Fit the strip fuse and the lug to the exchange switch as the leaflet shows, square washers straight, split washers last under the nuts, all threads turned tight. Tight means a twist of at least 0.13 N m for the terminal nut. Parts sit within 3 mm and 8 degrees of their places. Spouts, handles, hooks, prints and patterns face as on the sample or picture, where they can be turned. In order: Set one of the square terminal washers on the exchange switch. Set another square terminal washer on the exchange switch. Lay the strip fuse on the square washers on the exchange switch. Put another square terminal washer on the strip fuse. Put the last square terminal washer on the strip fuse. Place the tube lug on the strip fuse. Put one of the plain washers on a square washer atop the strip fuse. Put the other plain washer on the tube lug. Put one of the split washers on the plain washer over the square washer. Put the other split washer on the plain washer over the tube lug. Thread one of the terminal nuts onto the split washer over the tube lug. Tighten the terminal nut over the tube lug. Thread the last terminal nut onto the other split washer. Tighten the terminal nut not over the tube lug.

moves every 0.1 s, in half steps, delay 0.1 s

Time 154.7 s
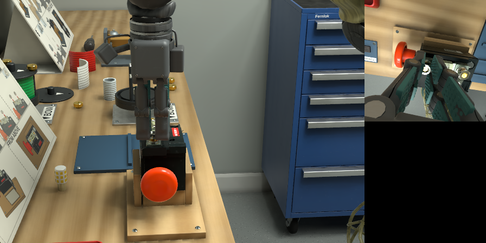C522 R489595474500600500503500600013e542489571

R500500500502616500500
R500500500502616500500e567486442
R500500500502614500500
R500500500502614498500
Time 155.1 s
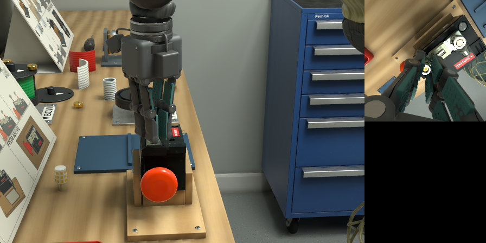C522 R489595474500600499585500553013e556484559

R500500500502594500500
R500500500502548500500
hold
R500500500
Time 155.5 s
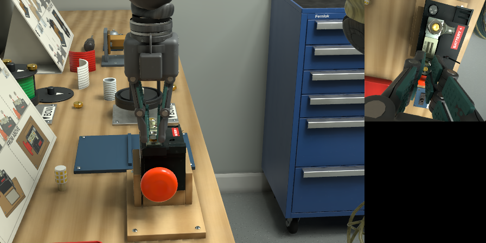C522 R489595474500600500600500502013e567484549

hold
R500500500500498500512
hold
hold
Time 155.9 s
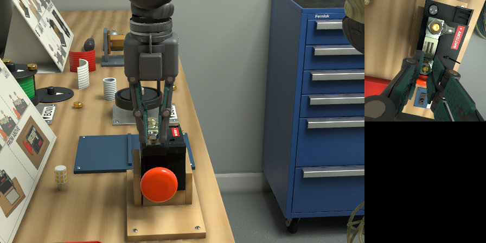C522 R489595474500600500600500502025e567484549

hold
R502500498500478500500e485500514
R502500500500434500500
R498500502500400502500e442500555
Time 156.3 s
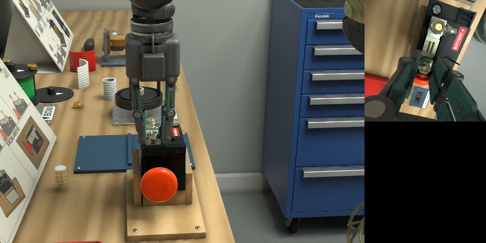C522 R490595474500600500599500516025e566484550

R498498502500388502500
R500500500500386500500
R502500498500386500500e431516557
R500500500500386500500
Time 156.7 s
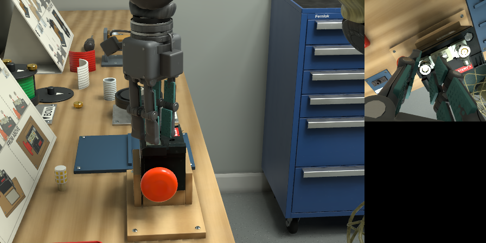C522 R489595474500600500562500579025e553485562

R500500502500384500500
R500498500500386500500e437530550
R502498498500388500500
R500500500500386500500
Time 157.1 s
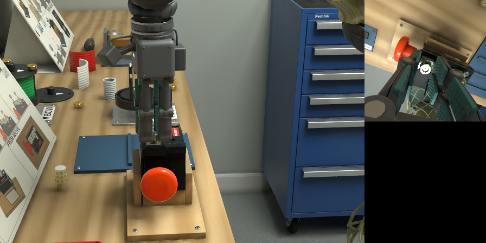C522 R489595474499600500479500598025e538490573

R500500500500386500500e440540541
R500500500500388500500
R500502502500386500500
R502500500500386500500e453544528
